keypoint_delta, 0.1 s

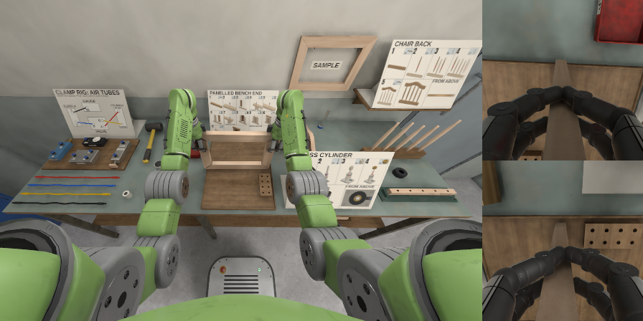R 153 593 511, -9 100 1, 1 1 -100, 0, tips 19 -3 146, 18 8 146, -18 14 146, -18 -21 146. L -191 584 510, 6 100 4, -2 -4 100, 0, tips 19 5 146, 18 -7 146, -18 -18 146, -18 17 145. Base. Head 0 54. Camera 785, 0 81 59, 100 0 0

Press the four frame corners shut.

R500501500499500500499500500t500509496i500487494m500489496r500514496 L500501500499500500499500500t500493497i500512495m500514495r500489496 B500500500 E500500
